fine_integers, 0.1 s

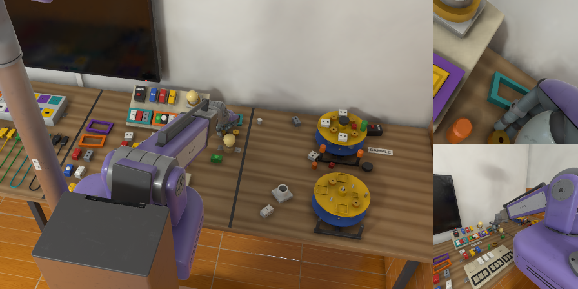R 674 -74 19, 0 0 -100, 98 -20 0, 19, tips 15 28 122, 23 63 123, 6 61 123, -9 31 78, -18 32 70. Base. Camera -623 -305 1312, 68 13 -72, 19 -98 0
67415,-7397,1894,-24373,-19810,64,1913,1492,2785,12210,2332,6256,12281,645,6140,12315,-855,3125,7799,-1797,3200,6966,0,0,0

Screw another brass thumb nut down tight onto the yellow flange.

67416,-7400,1877,-24371,-19808,67,291,1592,3585,12010,2321,5899,12190,566,5875,12143,-856,3036,7415,-1710,3101,6584,6,11,1
